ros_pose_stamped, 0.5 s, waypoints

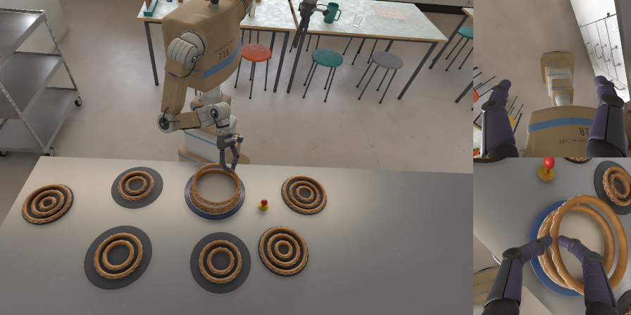R 355 -477 82, 46 -40 -79, -31 -91 28, 5, tips 0 -7 144, 0 15 146. L 398 71 413, 1 0 -100, 0 -100 0, 126, tips 0 75 146, 0 -74 147. Base. Camera 606 -1122 994, -22 60 -77, 90 43 8
right_pose: {position: {x: 0.3553, y: -0.4767, z: 0.0822}, orientation: {x: 0.939, y: -0.115, z: 0.270, w: 0.180}}
right_gripper: {position: 0.0049}
right_thumb: {thumb_x: 0.0000, thumb_y: -0.0069, thumb_z: 0.1437}
right_index: {index_x: 0.0000, index_y: 0.0147, index_z: 0.1462}
left_pose: {position: {x: 0.3983, y: 0.0711, z: 0.4129}, orientation: {x: 1.000, y: 0.000, z: 0.005, w: 0.002}}
left_gripper: {position: 0.1261}
left_thumb: {thumb_x: 0.0000, thumb_y: 0.0745, thumb_z: 0.1460}
left_index: {index_x: 0.0000, index_y: -0.0741, index_z: 0.1465}
base: {forward: 0.0000, left: 0.0000, turn_left: 0.000}

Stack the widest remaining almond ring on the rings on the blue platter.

right_pose: {position: {x: 0.3506, y: -0.4738, z: 0.0588}, orientation: {x: 0.930, y: -0.106, z: 0.282, w: 0.209}}
right_gripper: {position: 0.0000}
right_thumb: {thumb_x: 0.0000, thumb_y: 0.0189, thumb_z: 0.1279}
right_index: {index_x: 0.0000, index_y: -0.0293, index_z: 0.1153}
left_pose: {position: {x: 0.3981, y: 0.0706, z: 0.4130}, orientation: {x: 1.000, y: 0.000, z: 0.005, w: 0.002}}
